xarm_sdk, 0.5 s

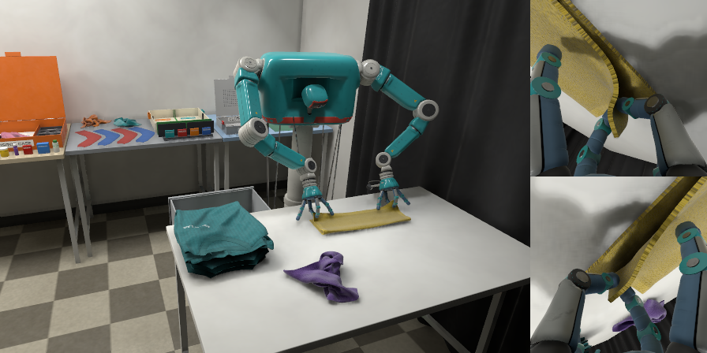R 370 -15 830, 56 11 -82, 81 15 57, 1, tips 0 -8 120, 76 0 121, 0 7 120, -83 0 119. L 311 359 830, 56 9 -82, -81 -14 -57, 0, tips 0 6 120, 76 0 122, 0 -6 120, -84 0 118. Base. Camera 1773 -472 1615, -91 15 -39, 15 99 3
right.set_servo_cartesian([370.1, -15.5, 830.0, 145.0, -0.5, 100.9])
right.set_gripper_position(8)
right.move_thumb(0.0, -8.0, 119.9)
right.move_index(75.9, 0.0, 121.4)
right.move_middle(0.0, 6.5, 119.8)
right.move_ring(-83.4, 0.0, 118.6)
left.set_servo_cartesian([311.4, 359.4, 829.8, -145.5, -0.2, -80.2])
left.set_gripper_position(0)
left.move_thumb(0.0, 6.0, 119.6)
left.move_index(76.5, 0.0, 121.8)
left.move_middle(0.0, -6.0, 119.9)
left.move_ring(-83.7, 0.0, 118.4)
base.move(0.0, 0.0, 0.0)

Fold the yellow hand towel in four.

right.set_servo_cartesian([363.8, -16.1, 832.4, 145.0, -0.5, 100.9])
right.set_gripper_position(258)
right.move_thumb(0.0, -25.6, 123.3)
right.move_index(96.6, 0.0, 108.4)
right.move_middle(0.0, 25.6, 123.1)
right.move_ring(-96.6, 0.0, 108.4)
left.set_servo_cartesian([305.6, 359.0, 832.7, -145.5, -0.2, -80.2])
left.set_gripper_position(263)
left.move_thumb(0.0, 25.5, 123.3)
left.move_index(92.4, 0.0, 111.8)
left.move_middle(0.0, -26.1, 123.2)
left.move_ring(-92.3, 0.0, 112.6)
base.move(-0.1, 0.0, 0.0)
